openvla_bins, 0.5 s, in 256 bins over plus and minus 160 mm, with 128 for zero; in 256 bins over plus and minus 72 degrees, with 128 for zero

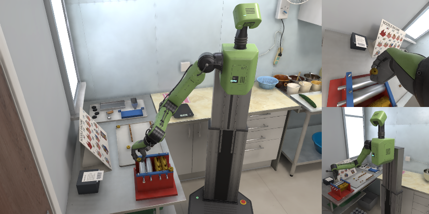R -117 285 1425, 1 87 50, -87 -24 43, 17, tips 15 30 124, 24 62 126, 6 62 126, -10 42 56. Base. Camera 1973, -3 -87 -49

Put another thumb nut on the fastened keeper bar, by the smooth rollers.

132 130 125 128 129 128 7 128 128 128 128 128 128 128 128 128 128 128 128 128 128 128
